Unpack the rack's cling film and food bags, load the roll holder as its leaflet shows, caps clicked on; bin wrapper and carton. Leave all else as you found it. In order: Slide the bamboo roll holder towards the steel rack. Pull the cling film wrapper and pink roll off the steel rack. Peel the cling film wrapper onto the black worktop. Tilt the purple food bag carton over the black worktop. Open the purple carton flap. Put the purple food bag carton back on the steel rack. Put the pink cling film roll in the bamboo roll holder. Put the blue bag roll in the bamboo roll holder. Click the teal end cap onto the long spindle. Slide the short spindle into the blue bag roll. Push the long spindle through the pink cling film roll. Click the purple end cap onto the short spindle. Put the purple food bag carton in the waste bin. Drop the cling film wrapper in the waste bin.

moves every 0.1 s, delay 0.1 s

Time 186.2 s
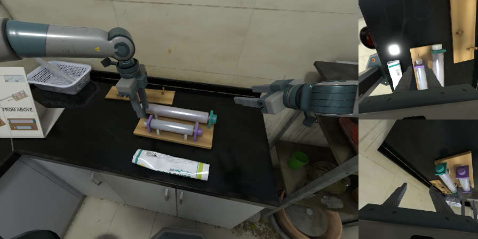C549 R561595370468558575414516451078e651529277 L462615364508600499523499597041e380533331 E506549

R547455509493522504500e504483482 L504498480498500492500
R550456507493522504500e502483483 L504499478498500492500
R551456506493522504500e500479484 L504499477498501492500
R552455504493523504500 L504500476498501493500
R552455502492523504500 L504501476498500493500
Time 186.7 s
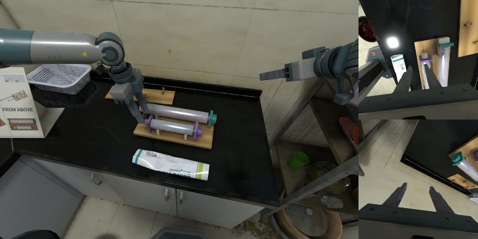C549 R582576374488564576402506480078e653521268 L464615355519598496523499597041e373536326 E506549

R553457499492522504500 L504501475498500493500
R554459497492522504500 L503501475499500493500
R554461495492522504500e496482492 L503501476499500493540e486506489
R553464492492522504500e495481494 L504502476498500493540e487506489
R553467490492522504500 L503502476498501493538
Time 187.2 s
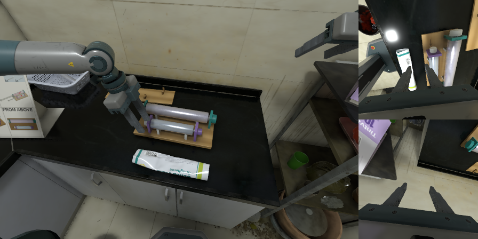C549 R605558374507573568401499512078e653514261 L466615345529595494523499597062e367539321 E506549

R552472487491522503500 L504503475498501493500
R550476484491522503500 L504503476498500493500
R547482480491523503500 L504503477498500492500
R545488477491523504500e496490498 L504503478497500492500
R541497472491522504500e498494496 L503503480497500492500
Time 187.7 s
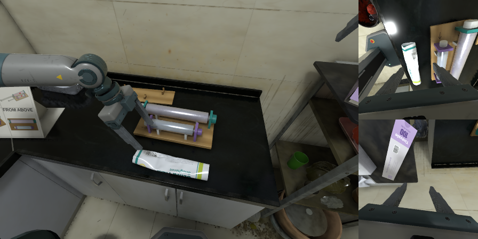C549 R627547369522582554410496543078e652509259 L468617336539592492524499597100e361543316 E506549

R537505469491522503500e500498495 L504503483498500492500
R531517464491522503500e504507495 L504504487498500492500
R526523462491521503500e508516496 L504504490498500493500
R517519471494515502500 L502502494498500495500
hold
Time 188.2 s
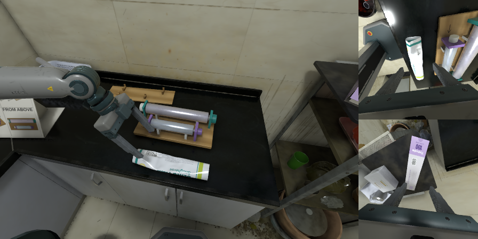C549 R642550356531589534428498569078e653510256 L469618329549586488524500597100e356547312 E506549

R502503494 L500500498
hold
hold
hold
hold
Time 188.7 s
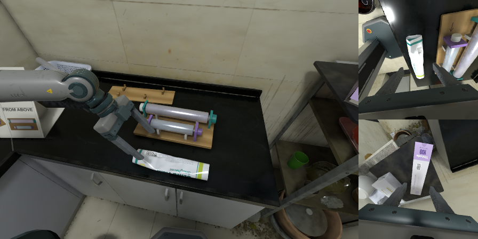C549 R644553352532590529433500574078e654512255 L470619329551585487524500597100e356548311 E506549

hold
L499499499
hold
L499500499
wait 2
R503516501 L501516497500502500500
R507532503499501500500 L503533495500503500500e507514508
R509543504 L505543495500503500500e509520510
R509543504 L506542495e510519510
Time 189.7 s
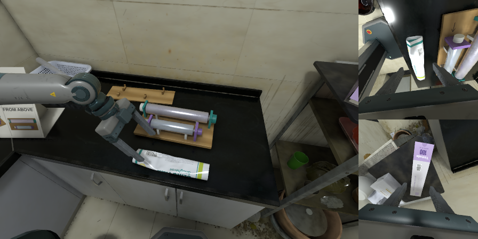C549 R645558353532590529433500574078e655514256 L470624328551585487525500597100e356551312 E506549

R507538503 L507538496e510518510
R505533503 L507534496
R504531503e505520504 L508532496
R504530503 L508529496
R503521502 L505520497
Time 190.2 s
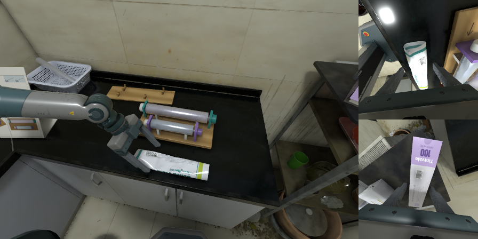C549 R648575355532590528434501575078e657521257 L473640326550585486527500596100e360559316 E506549

L503510498
hold
R499499498 L499500499
hold
R500499499500500501497 L499499500500500500497
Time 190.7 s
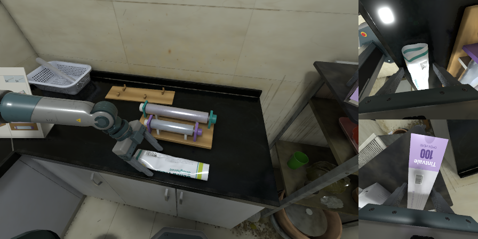C549 R649580355532590528434501575078e658525257 L475646326550585486527500596100e362562317 E506549

hold
R500499499500500500497 L500499499500501500497
R499499499 L500499499500500500497
R499499499500500500497 L500499499501500500497
L499499499501500500497
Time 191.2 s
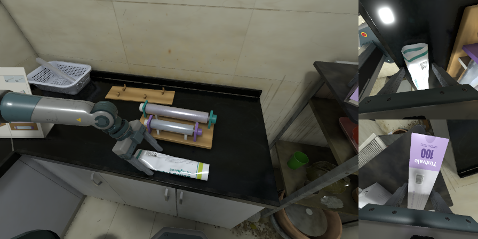C549 R649580355532591528434500575072e658525257 L475646326550585486527500596094e362562317 E506549

R499499499500500500497 L499499499500500500497
L499500499500500500497
R499499499500500500497 L499500500500500500497
L500500499500500500497
R499498499501500500497 L500499499500500500497
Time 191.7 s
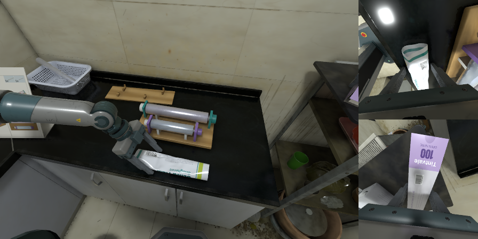C549 R649580355532591528434500575063e658525257 L474646326550585486527500596087e362562317 E506549

L500499499500500500497
R500498499500500500497 L499499499500500500497
L499499499500500500497
R499499499500500500497 L499499499500500500497
L500499499500500499497
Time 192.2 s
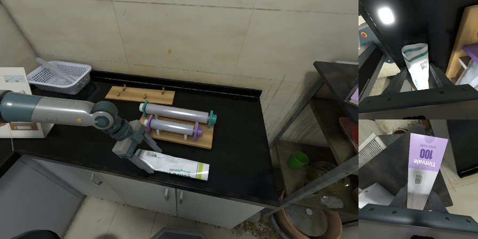C549 R649580355532591528434500575058e658525257 L474646326550585486527500596079e362562317 E506549

L500499499500500499497
L500500499500500500497
L499500499500500500497
R500499499 L499500499500500500497
L499499499500500500497
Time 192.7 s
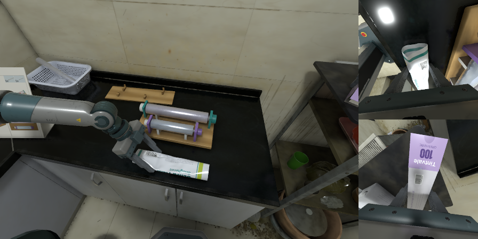C549 R649580355531591528434500575057e658525257 L475646326550585486527500596072e362562317 E506549

L500499499500500500497
L500499500500500500497
L500499500500500500497
L499499499501500500497
L499499499501500500497
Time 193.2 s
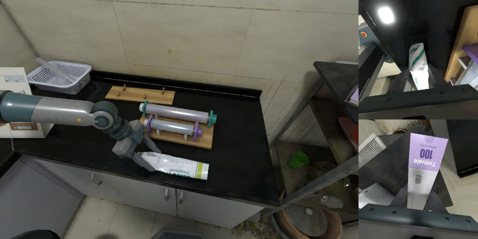C549 R649580355531591528434500575057e658525256 L475646326550585486527500596064e362562317 E506549

L499500499500500500497
L500500499500500500497
L500500499500500500497
L500499499500500500497
L500499499500500500497
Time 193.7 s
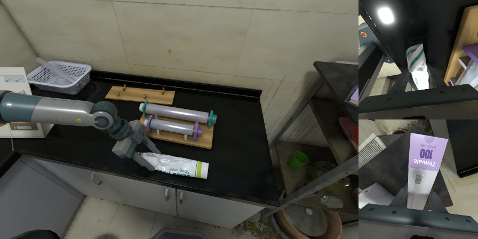C549 R649580355531591528434500575057e658525256 L475646326550585486527500596057e362562317 E506549

L499499499500500500497
L499499499500500500497
L499499499500500500497
L500499499500500500497
L500500500500500500497
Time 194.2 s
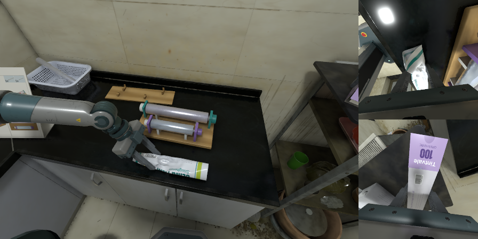C549 R649580355531591528434500575057e658525256 L474646326550585486527500596050e362562317 E506549

L500500500500500500497
L500500499500500500497
L499499499500500500497
L499499499500500500497
L499499499501500500497
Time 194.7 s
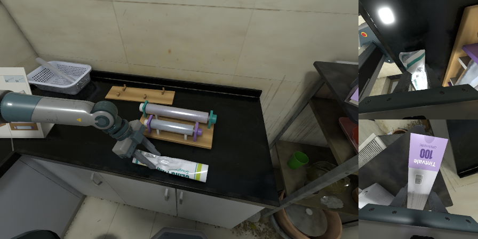C549 R649580355531591528434500575057e658525256 L475646326550585486527500596043e362562317 E506549

L500500499501500500497
L500500499500500499497
L500500499500500499497
L499499500500500500497
L499499499500500500497
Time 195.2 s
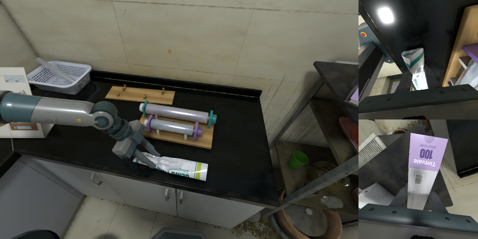C549 R649580355531591528434500575057e658525256 L475646326551585486527500596037e362562317 E506549

L500499499500500500497
L500500499500500500497
L500500499500500500497
L499499499500500500497
L499499499500500500497
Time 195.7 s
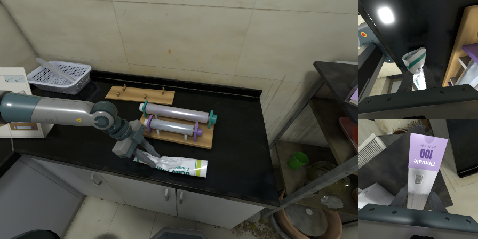C549 R649580355531591528434500575057e658525256 L475646326550585486527500596030e362562317 E506549

L499499499500500500497
L500499499500500500497
L500500499500500500497
L500500500501500500497
hold
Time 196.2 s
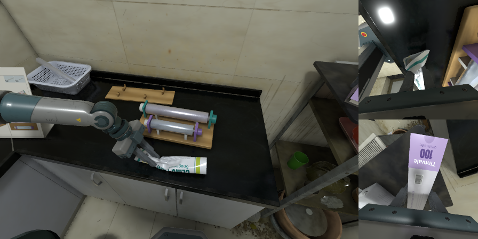C549 R649580355531591528434500575057e658525256 L475646326550585486527500596023e362562317 E506549

L499499499500500500497
hold
L499499499500500500497
hold
L500500499500500500497
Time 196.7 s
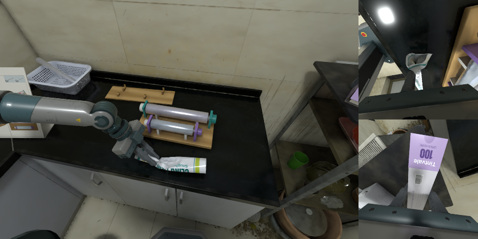C549 R649580355531591528434500575057e658525256 L474646326550585486527500596017e362562317 E506549

hold
L500500499500500500497
hold
L500500499500500500497
hold
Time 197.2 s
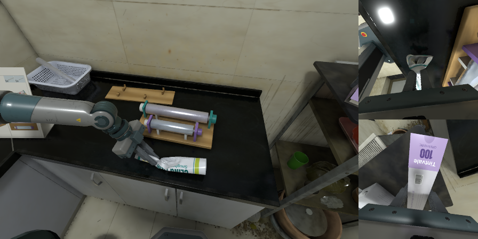C549 R649580355531591528434500575057e658525257 L475646326550585486527500596012e362562317 E506549

L499500500500500500497
hold
hold
hold
L500500499501500500497
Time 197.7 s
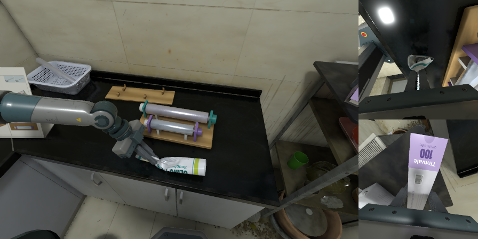C549 R649580355531591528434500575057e658525257 L474646326550585486527500596006e362562317 E506549

hold
L500500499500500500500
hold
hold
L499499499500500500507
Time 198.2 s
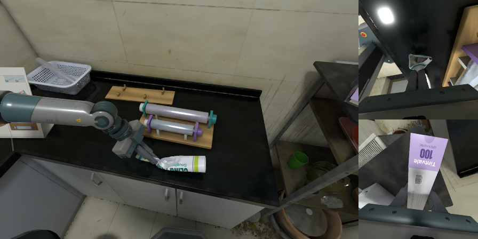C549 R649580355531591528434500575057e658525257 L475646326550585486527500596003e362562317 E506549

hold
R499496499 L500496499
R499483499 L500484499
R499469499 L500469499e497481500
R499460499 L499459499
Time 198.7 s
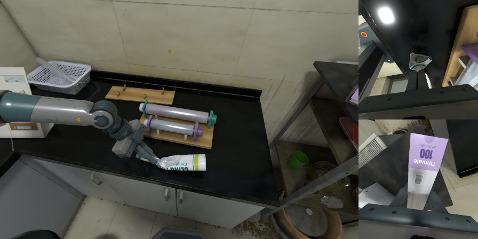C549 R649579355532591528434500575057e658524256 L475644326550585486527500596003e362562317 E506549

R499457498500500502500 L498456499501501501500
R496459498500501505500 L496455500502503504500
R492464497501501509500e496487500 L491454503504504509500
R485470497502502514500e498490497 L484455509506505513500
R478475497503502518500 L476456516508506517500
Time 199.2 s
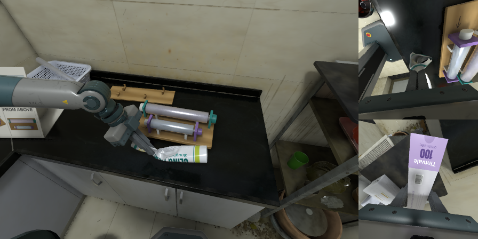C549 R648562355527592528434496575057e656519257 L473626326547588487529499596003e361550317 E506549

R471479497504502520500 L468458523508507519500
R465483498504502520500 L462460529508507519500
R462485499504502521500 L458462533508506520500e507463501
R460486500504502521500 L457463535508506520500e509464501
R461485502504502521500 L458463535508506520500
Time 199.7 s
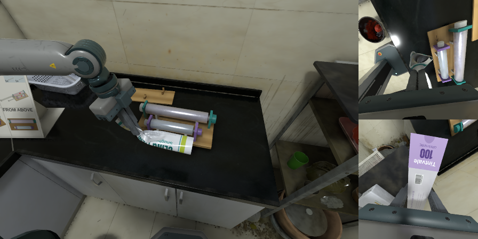C549 R636554354502594533441475576057e657519255 L460609337522597495538496592003e363535318 E506549

R465486502503501519500 L462465532508506519500
R477490502502500514500 L474475522505504514500
L486487511
R495497500501500503500 L495496504501501503500
hold
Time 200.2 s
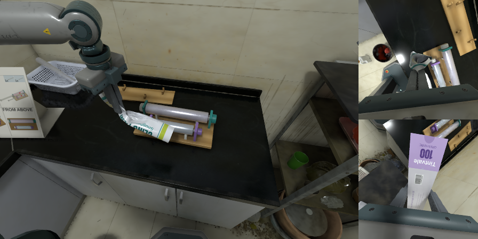C549 R624549355480591537450458576057e657520254 L447596348500600503546498589003e367524318 E506549

hold
hold
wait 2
R499500498
hold
hold
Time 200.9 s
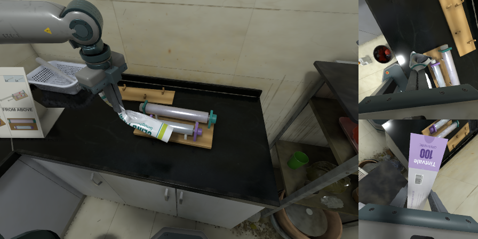C549 R624549355479591537450458576057e657521254 L447596349499600503546498589003e367523318 E506549

hold
B499500501
B496501509
B490504523
B483506538
B477507551
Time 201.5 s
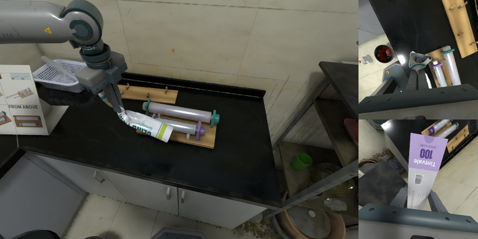C549 R624550355479590537451457576057e657521253 L447596348498600503546498589003e366523318 E506549

B473508561
B470509567
B469509570
B469509570
B471509566
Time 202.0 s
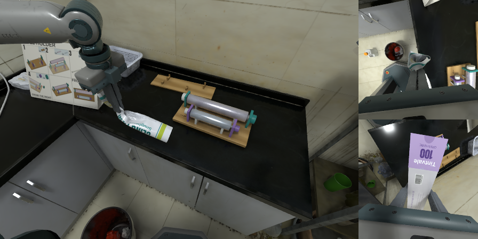C549 R624549355479591537450458576057e658521254 L447596348499600503546498589003e367523318 E506549

B475508558
B480506547
B486505533
B492503518
B497502509
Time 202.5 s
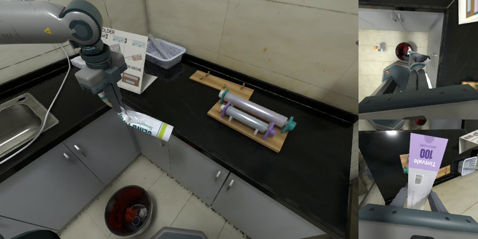C549 R624549356480591537450458576057e658521255 L447596349500600503546497589003e368524319 E506549

B498506514
B496513528
B492519542
B490524553
B488528562
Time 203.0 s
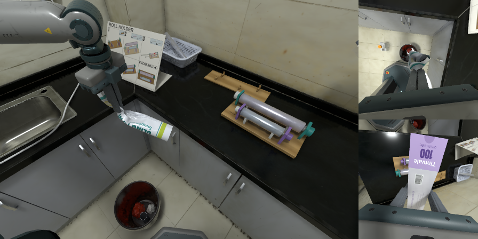C549 R623550355479590537451457576057e656521253 L446596348498600503546498589003e365523318 E506549

B487531568
B486532571
B487530569
B488528565
B489525557
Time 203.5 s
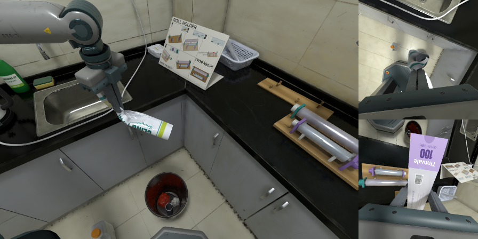C549 R624550355480591537450458576057e658521253 L447596348499600503546498589003e368523318 E506549

B491520546
B494514532
B497508518
hold
L502499499
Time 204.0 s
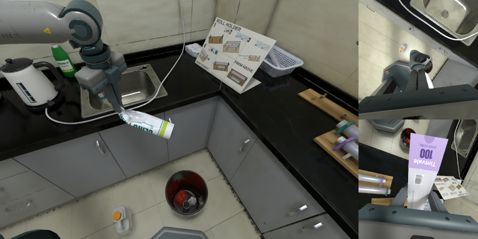C549 R624549355480591537450458576057e659521254 L447596349500600503546497589003e368524319 E506549

hold
hold
hold
hold
hold
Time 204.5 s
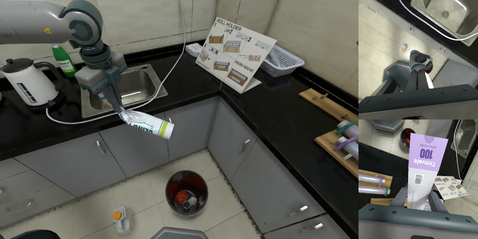C549 R624550355479591537450458576057e658521254 L447596348499600503546498589003e367523318 E506549

hold
hold
R499503499e499504502 L499503499e501505501
R499510499e499511502 L499510499e501512501
R499519499e499520502 L499520499e501521501
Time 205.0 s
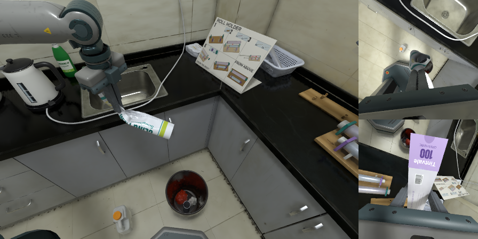C549 R624550355479590537450458576057e658521254 L447596348499600503546498589003e367524318 E506548

R499526499e500526502 L499527499e501527501
R499532499e501530501 L499533499e501531502
R499531499e501529501 L499531499e501530502
R499527498e500526501 L500528499e501528502
R499523498e499524502 L500525499e501526501
